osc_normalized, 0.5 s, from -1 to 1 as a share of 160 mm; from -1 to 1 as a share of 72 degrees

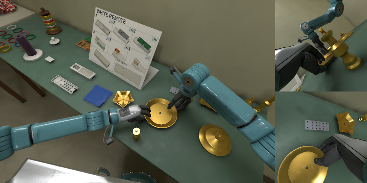R 474 -92 27, -27 47 -84, 42 -73 -54, 30, tips 15 24 125, 21 69 125, 4 70 125. L 405 27 24, 34 -58 -74, -37 64 -67, 15, tips 16 -30 124, 21 -60 125, 4 -60 125. Base. Head 11 54. Camera 143 14 566, 58 11 -81, 19 -98 0

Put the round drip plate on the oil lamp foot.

[-0.008, 0.018, 0.000, 0.000, 0.000, 0.000, 0.37, 0.000, 0.000, 0.000, 0.000, 0.000, 0.000, 0.000, 0.000, 0.000, -0.001, 0.003, -0.014, 0.000, 0.000, 0.000, 0.79, 0.000, 0.000, 0.000, 0.000, 0.044, 0.001, 0.000, 0.037, 0.001, 0.000, 0.000, 0.000, 0.000, 0.000]
